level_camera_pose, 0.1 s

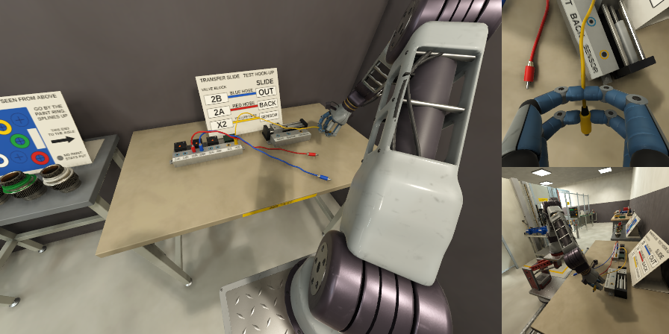R 342 462 691, -40 90 18, 6 -17 98, 0, tips 19 -6 128, 18 4 128, -18 12 128, -18 -13 128. Base. Head -17 46. Camera 532, 0 72 70, 100 0 0
R586615423460590518506483598000t500500500i500500500m500500500r500500500 B500500500 E500500

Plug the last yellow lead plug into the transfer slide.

R584613424449582525516481597000t499518486i500472475m500470477r500531477
